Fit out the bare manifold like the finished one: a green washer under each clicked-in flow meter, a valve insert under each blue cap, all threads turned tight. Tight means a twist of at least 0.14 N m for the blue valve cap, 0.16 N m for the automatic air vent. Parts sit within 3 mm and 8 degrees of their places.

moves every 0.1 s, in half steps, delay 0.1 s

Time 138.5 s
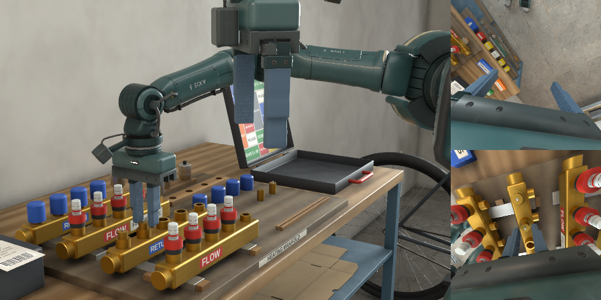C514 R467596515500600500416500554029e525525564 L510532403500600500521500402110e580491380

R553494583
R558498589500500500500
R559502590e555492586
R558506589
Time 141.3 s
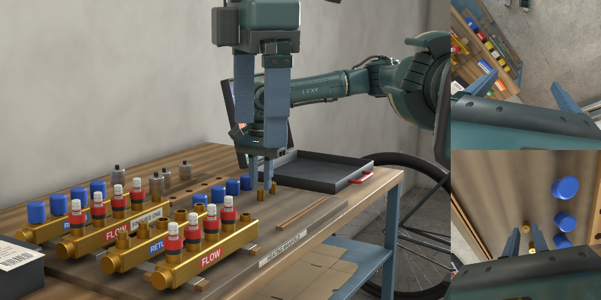C514 R522610600500600500416500554025e595544617 L510532404500600500521500402110e580491380

R500510500
hold
hold
R500500500500500500488
hold
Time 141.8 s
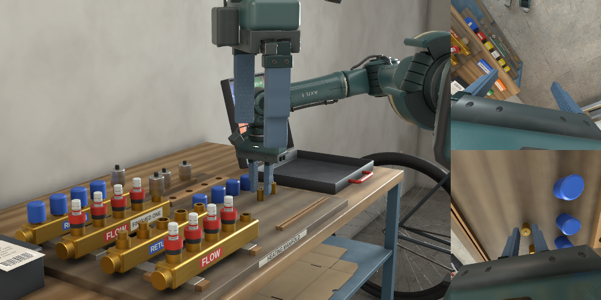C514 R522611600500600500416500554025e595544617 L510532404500600500521500402110e580491380

hold
hold
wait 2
R495484491
R488466479
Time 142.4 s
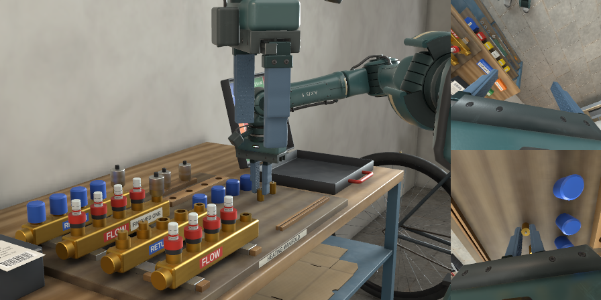C514 R522610600500600500416500554016e594544617 L510532404500600500521500402110e580491380

R472458458
R457458437
R449460423
R447466417
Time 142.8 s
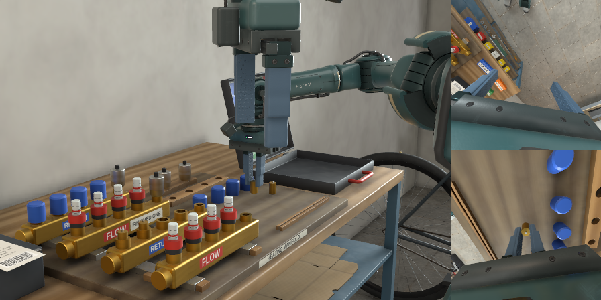C514 R515602589500600500416500554016e583539616 L510532404500600500521500402110e580491380

R446470416
R444474415
R444476415e413458461
R445478417e420456457
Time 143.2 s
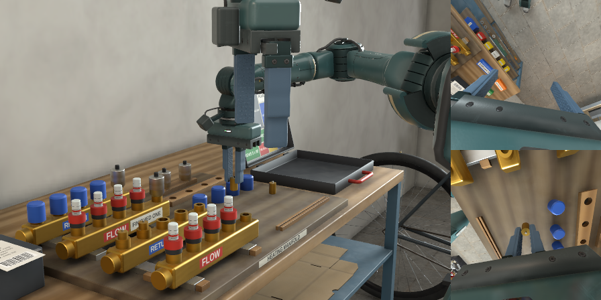C514 R503596571500600500416500554016e564530609 L510532404500600500521500402110e580491380

R444478415
R445482414
R445484414
R444484415
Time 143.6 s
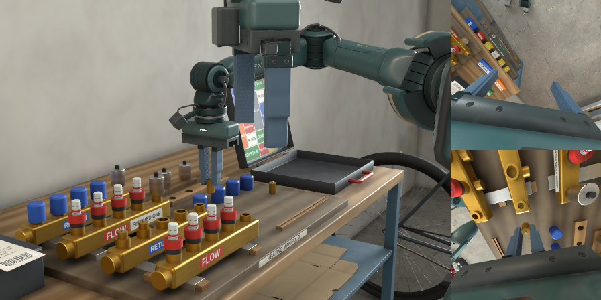C514 R491591552501600500416500554016e546523597 L510532404500600500521500402110e580491380

R444486415
R444488412
R447492417e448488422
R454496428
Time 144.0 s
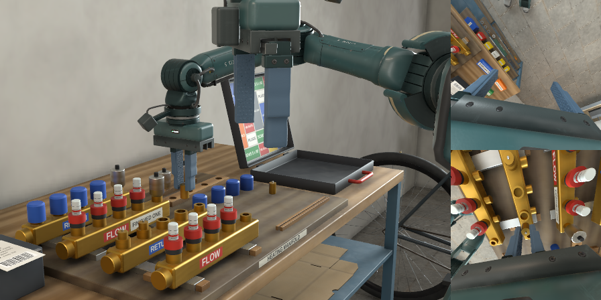C514 R478589531501600500416501554016e533520580 L510532404500600500521500402110e580491380

R466502448
R481508472
R491508489
R498506497
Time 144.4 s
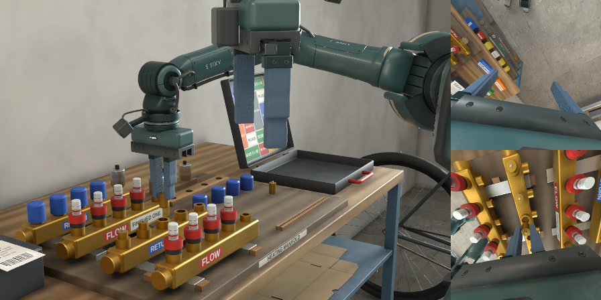C514 R472590524500600500416500554016e528521572 L510532404500600500521500402110e580491380

hold
hold
hold
R500512500
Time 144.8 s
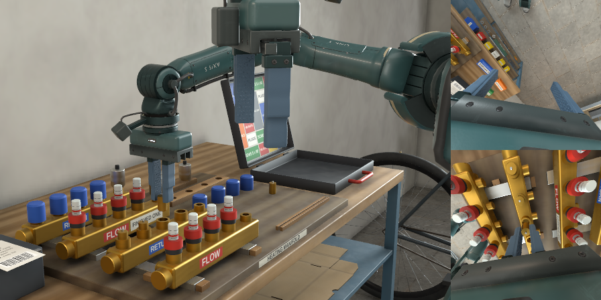C514 R472590523500600500416500554016e528521571 L510532404500600500521500402110e580491380

R500526500
R500538500
R500542500
R500530500
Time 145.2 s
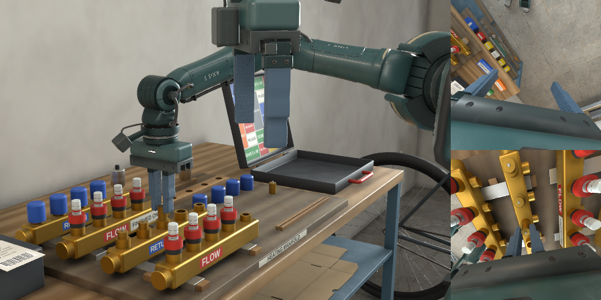C514 R473599523500600500416500554016e528525571 L510532404500600500521500402110e580491380

R500512500
hold
hold
R500502500500500500510
R500500500500500500508
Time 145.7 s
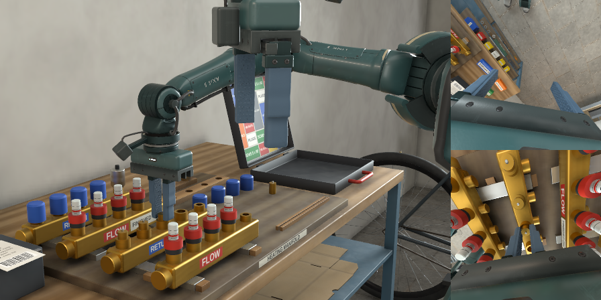C514 R472599523500600500416500554016e527525571 L510532404500600500521500402110e580491380

hold
hold
hold
hold
R506490510
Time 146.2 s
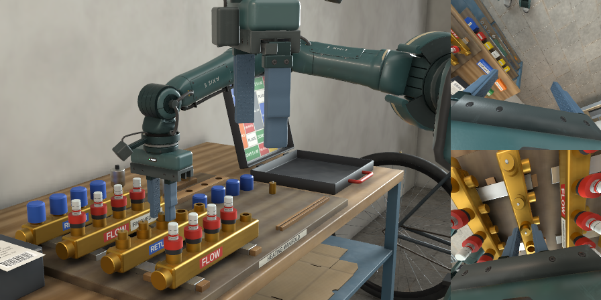C514 R473599523500600500416500554024e527525571 L510532404500600500521500402110e580491380

R515480524500500500509
R529482548
R545490571
R553496583
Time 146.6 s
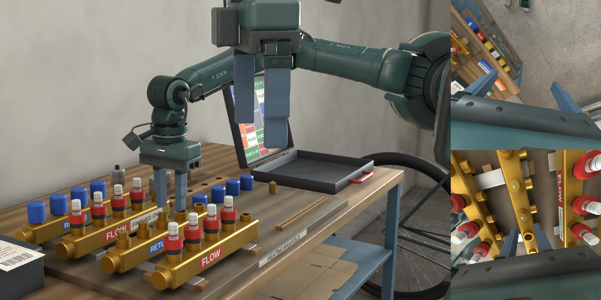C514 R479596533500600500416500554033e534523582 L510532403500600500521500402110e580491380

R557500590e562498579
R558502591
R558504591
R559506590
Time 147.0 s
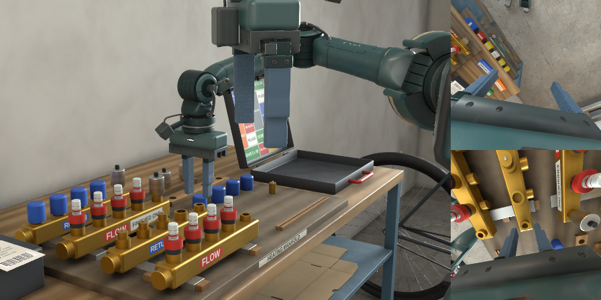C514 R491596553499600500416500554033e549525599 L510532404500600500521500402110e580491380

R559506590
R558508591
R558508591
R558508591
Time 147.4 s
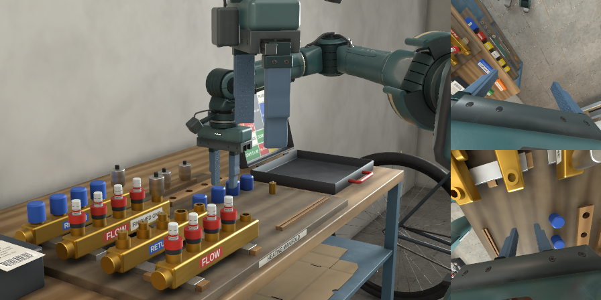C514 R506597575499600500416500554033e568532611 L510532404500600500521500402110e580491380

R558510591
R558510589
R559512590
R558512591e583544506
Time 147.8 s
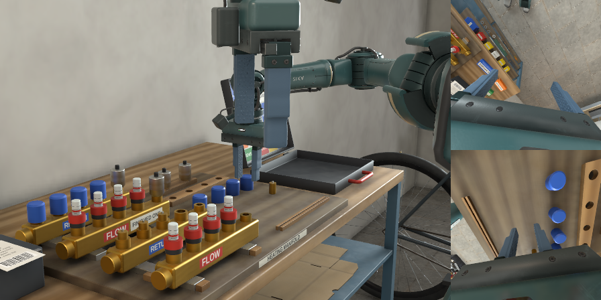C514 R517599593499600500416500554033e589541617 L510532404500600500521500402110e580491380

R557512590
R553514580
R546514568
R532512549
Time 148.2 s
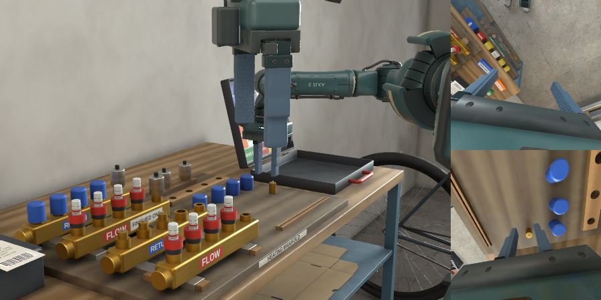C514 R529602612499600500416500554033e604548616 L510532404500600500521500402110e580491380

R516508526
R505506511
R499506503
hold
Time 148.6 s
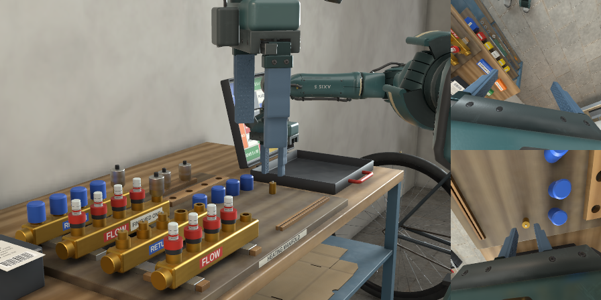C514 R531604614500600500416500554033e606549616 L510532404500600500521500402110e580491380

hold
hold
R499510498e499510498
R499522498500500500492e497506499
R500532500e496500500
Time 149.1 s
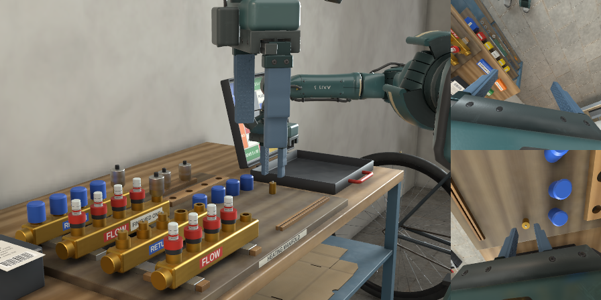C514 R530606614500600500416500554029e605550616 L510532404500600500521500402110e580491380

R500534500e496500500
R500522500
R500508500
R500502500
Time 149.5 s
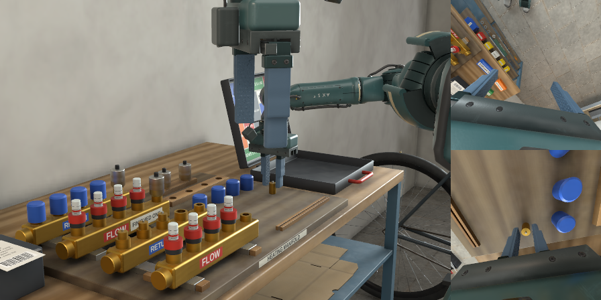C514 R530611614500600500416500554025e605549616 L510532404500600500521500402110e580491380

R500502500500500500488
hold
hold
hold
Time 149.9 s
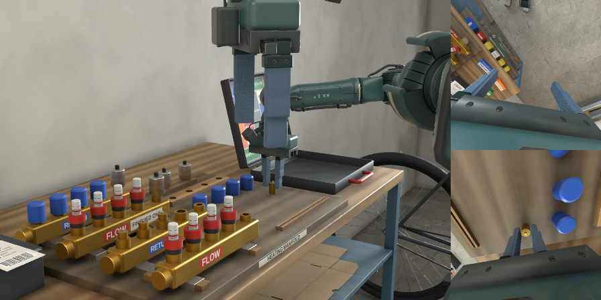C514 R530611614500600500416500554016e605549616 L510532404500600500521500402110e580491380

hold
hold
R495486491
R487474478
R470468455
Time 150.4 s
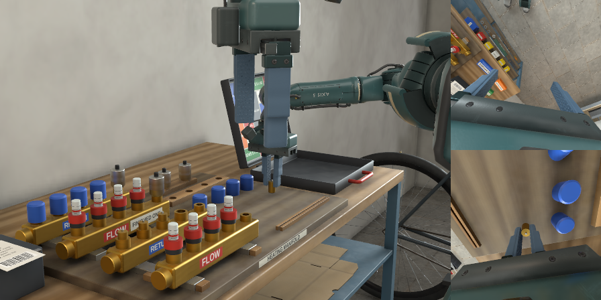C514 R528608610500600500416500554016e604549616 L510532404500600500521500402110e580491380

R458468434
R450468421
R445472414
R445476414
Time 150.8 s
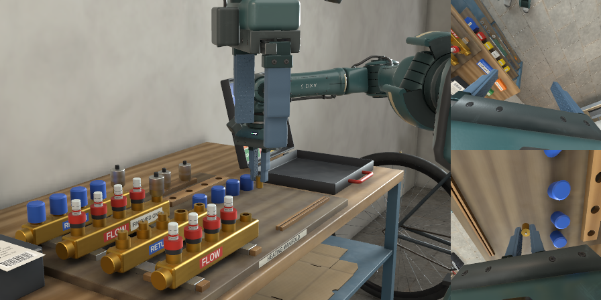C514 R518602595500600500416500554016e590542617 L510532404500600500521500402110e580491380

R445476414
R444476412
R443478413
R443478413e413450464
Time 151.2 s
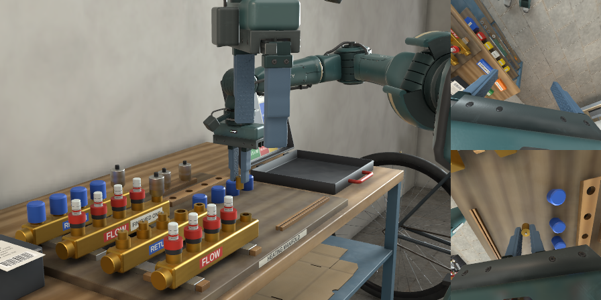C514 R506597576500600500416500554016e571534613 L510532404500600500521500402110e580491380

R445480414e417454459
R444478415e420462453
R446484411e419466444
R444482412e426468440
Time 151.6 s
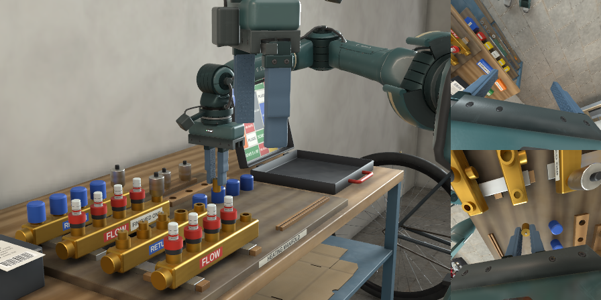C514 R493593554501600500416500554016e552524602 L510532404500600500521500402110e580491380

R445482414e429474433
R448486419
R453488426
R465492446
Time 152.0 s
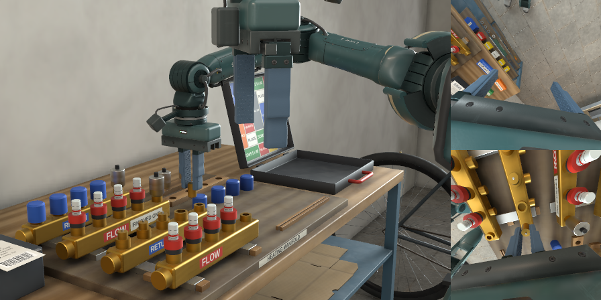C514 R483590539500600500416500554016e538520587 L510532404500600500521500402110e580491380

R480498468
R491504485
R498506497
hold
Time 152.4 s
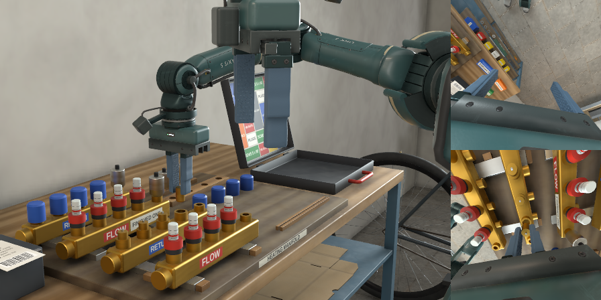C514 R480590534500600500416500554016e535520583 L510532404500600500521500402110e580491380

R500502500
hold
hold
hold
R501512502
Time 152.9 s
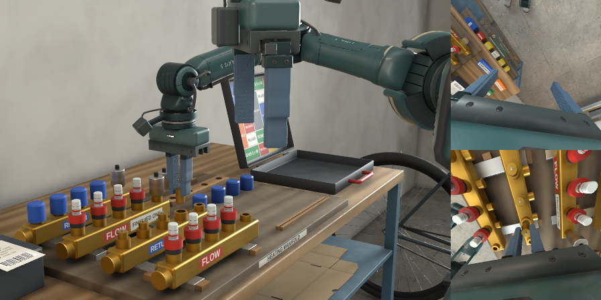C514 R480591534500600500416500554016e535520583 L510532404500600500521500402110e580491380

R499526503
R499538503
R500542500
R500528500
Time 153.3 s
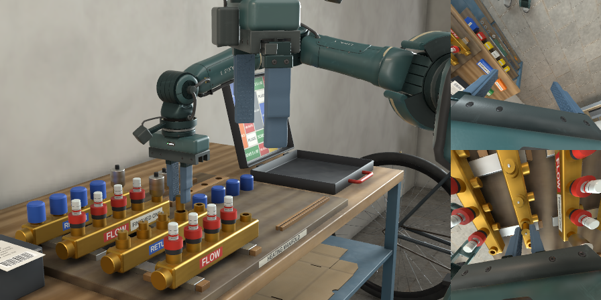C514 R480597535500600500416500554017e534523583 L510532404500600500521500402110e580491380

R500512500
R500502500
hold
hold
R500502500500500500510
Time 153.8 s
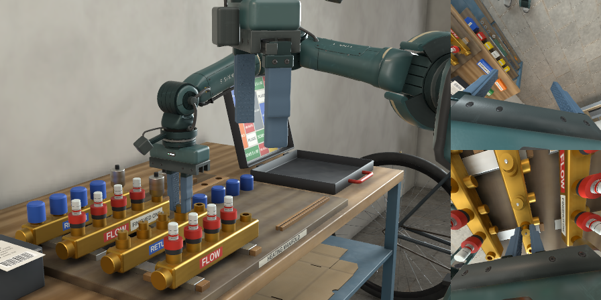C514 R480599535500600500416500554016e534524582 L510532404500600500521500402110e580491380

R500500500500500500508
hold
hold
hold
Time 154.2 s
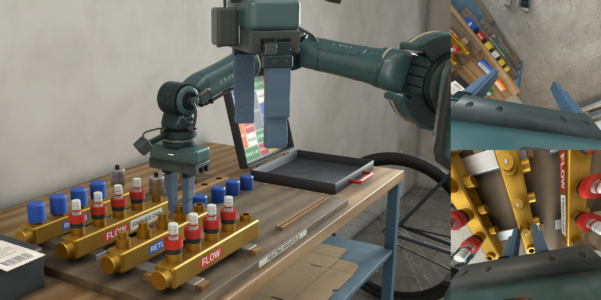C514 R480599535500600500416500554024e534524582 L510532404500600500521500402110e580491380

hold
R500478500
R500456504500500500525
R504444519
R507444538e526476527
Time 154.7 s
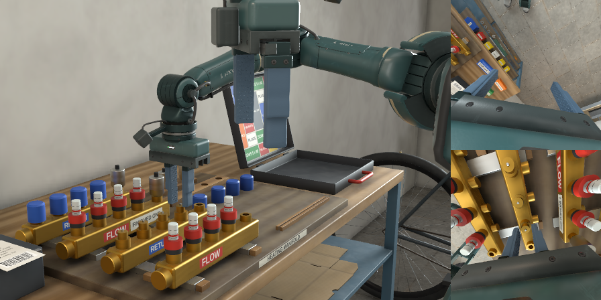C514 R480591536500600500416500554035e536521584 L510532403500600500521500402110e580491380

R511454564
R512468586
R515486598
R515500598
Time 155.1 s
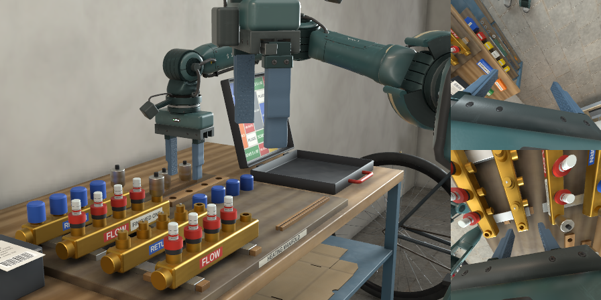C514 R483584553500600500416500554049e545520595 L510532404500600500521500402110e580491380

R515514598
R514526597
R513542590
R512554582
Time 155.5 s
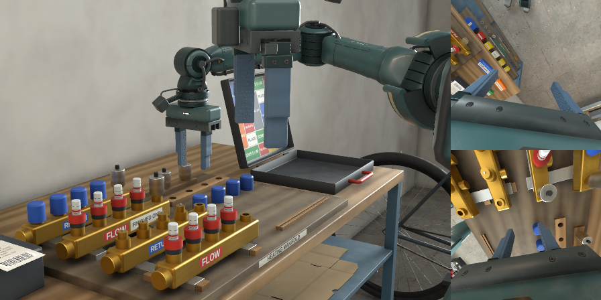C514 R486588572500600500416500554049e555526604 L510532404500600500521500402110e580491380

R509558558
R506556536e505508504
R500542516e500504500
R499524503e500504500
